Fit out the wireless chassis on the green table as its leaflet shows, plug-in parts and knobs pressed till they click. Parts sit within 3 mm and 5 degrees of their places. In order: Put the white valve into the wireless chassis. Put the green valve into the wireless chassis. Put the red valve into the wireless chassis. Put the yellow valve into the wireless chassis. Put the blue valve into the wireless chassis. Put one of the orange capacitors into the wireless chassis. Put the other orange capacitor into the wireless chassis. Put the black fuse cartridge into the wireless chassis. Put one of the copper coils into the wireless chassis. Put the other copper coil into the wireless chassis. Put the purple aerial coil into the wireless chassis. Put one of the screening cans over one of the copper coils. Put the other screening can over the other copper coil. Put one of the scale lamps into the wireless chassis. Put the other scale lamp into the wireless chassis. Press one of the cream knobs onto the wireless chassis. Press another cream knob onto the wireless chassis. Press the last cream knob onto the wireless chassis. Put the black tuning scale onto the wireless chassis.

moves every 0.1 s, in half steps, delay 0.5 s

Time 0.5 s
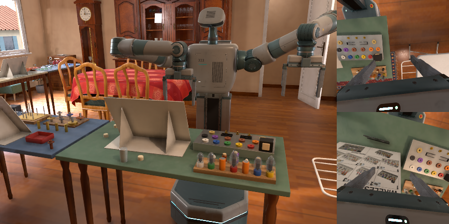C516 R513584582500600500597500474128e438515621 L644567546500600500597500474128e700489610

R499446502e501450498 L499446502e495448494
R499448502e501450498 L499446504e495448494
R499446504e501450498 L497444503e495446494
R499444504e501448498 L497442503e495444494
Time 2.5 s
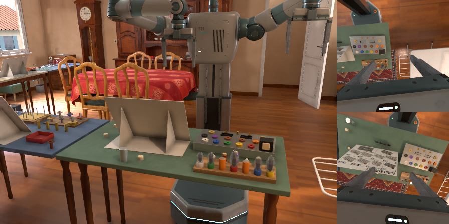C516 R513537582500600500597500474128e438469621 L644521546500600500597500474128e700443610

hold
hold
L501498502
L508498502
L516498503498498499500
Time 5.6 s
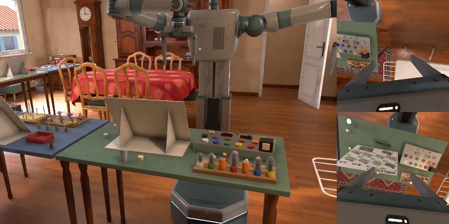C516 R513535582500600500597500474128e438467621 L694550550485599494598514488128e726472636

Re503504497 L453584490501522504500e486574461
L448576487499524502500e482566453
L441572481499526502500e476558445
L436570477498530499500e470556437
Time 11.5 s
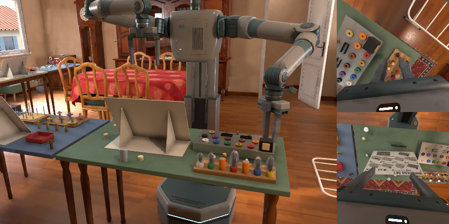C516 R465536596500600500591500459128e398467648 L598607517501600501537500407042e651504574

L506502500499500502500 B503484486
L509502498
hold
hold
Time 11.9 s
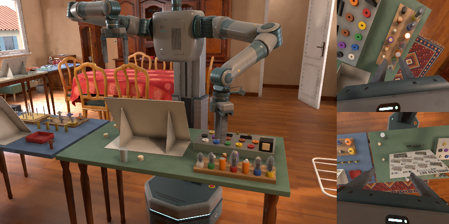C516 R428536615500600500585500447128e369467674 L548607518501600500524500403042e609504567

hold
hold
hold
hold
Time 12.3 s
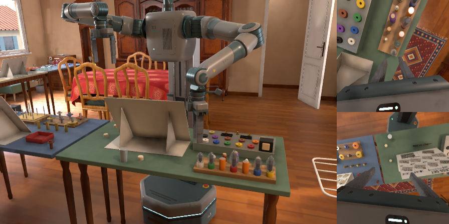C516 R415536623501600500582499442128e359467685 L530607520501600500519500402042e594504566

hold
hold
hold
hold
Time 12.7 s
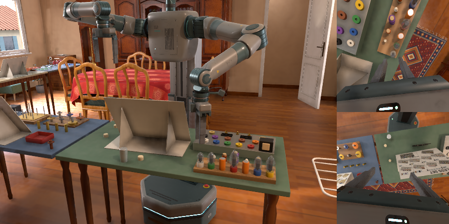C516 R417535621500600500582500442128e359467685 L532607520500600500519500402042e595504566

hold
L503514503
L508536500
L510566501
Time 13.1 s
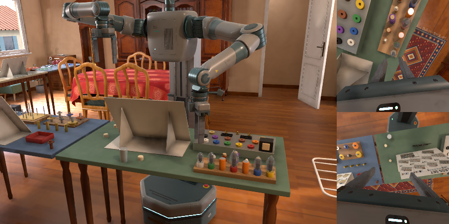C516 R417535622500600500582500442128e359467685 L532607520500600500519500402042e595504566

L506586502
L503596503
L501594502
L499578502e462540493
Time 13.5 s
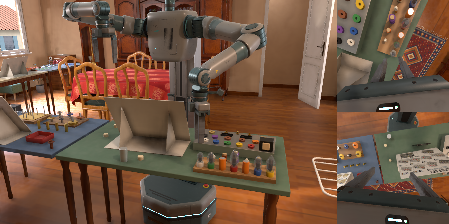C516 R417535622500600500582500442128e359467685 L532608520500600500519500402042e595504566

L499558502
L499532502
hold
hold
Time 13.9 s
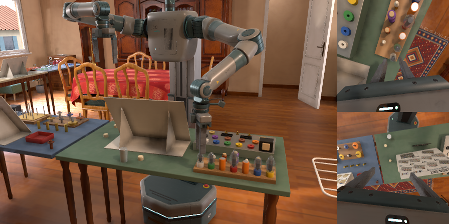C516 R417535622500600500582500442128e359467685 L533621519500600501519501402042e591511565

hold
hold
L499498502500500500460
L499498502500500500460
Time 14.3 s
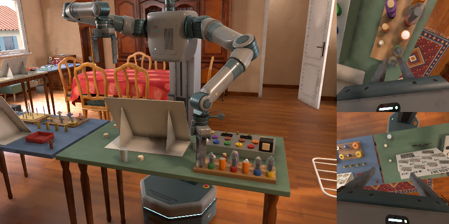C516 R417536622500600500582500442128e359467685 L533633519500600501519500402042e587516565

L501498504500500500471
hold
L499482504
L499456502
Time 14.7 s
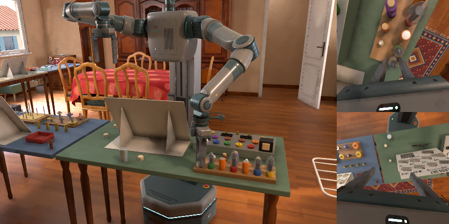C516 R417535622500600500582500442128e359467685 L533633519500600500519500402041e587517565

L500426508500502500500
L504406522501506498500
L511404547501514498500
L518414580501524498500
L525434607502534501500e574462532
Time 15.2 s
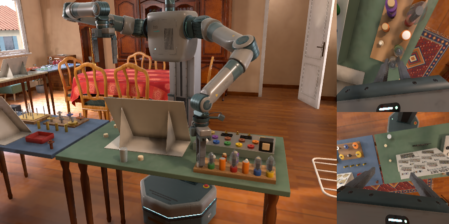C516 R417536622500600500582500442128e359467685 L533633520500600500519500402029e587516565

L528452627502540501500e573468536
L529470636502544501500e570478539
L532484641502544501500e562488539
L532498641502544499500e556496537
